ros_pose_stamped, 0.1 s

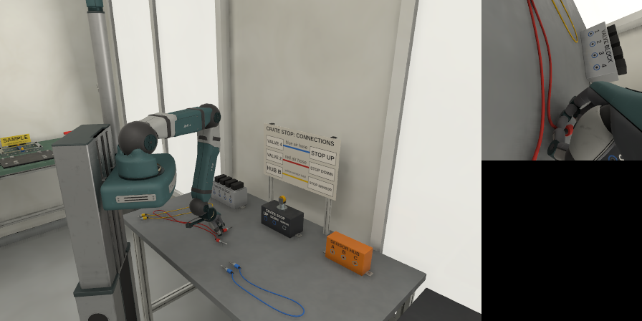R 316 305 822, 43 -6 -90, 16 99 1, 0, tips 18 36 106, 20 50 108, 6 45 63. Base. Camera 276 -1020 1625, 9 94 -33, 100 -10 -1
pose: {position: {x: 0.3161, y: 0.3053, z: 0.8217}, orientation: {x: 0.079, y: 0.972, z: -0.012, w: 0.222}}
gripper: {position: 0.0000}
thumb: {thumb_x: 0.0179, thumb_y: 0.0356, thumb_z: 0.1064}
index: {index_x: 0.0201, index_y: 0.0496, index_z: 0.1079}
middle: {middle_x: 0.0062, middle_y: 0.0450, middle_z: 0.0628}
base: {forward: 0.0000, left: 0.0000, turn_left: 0.000}

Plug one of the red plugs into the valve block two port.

pose: {position: {x: 0.3163, y: 0.3057, z: 0.8182}, orientation: {x: 0.064, y: 0.970, z: -0.017, w: 0.232}}
gripper: {position: 0.0004}
thumb: {thumb_x: 0.0178, thumb_y: 0.0398, thumb_z: 0.1047}
index: {index_x: 0.0205, index_y: 0.0453, index_z: 0.1050}
middle: {middle_x: 0.0062, middle_y: 0.0443, middle_z: 0.0633}
base: {forward: 0.0001, left: 0.0000, turn_left: 0.000}
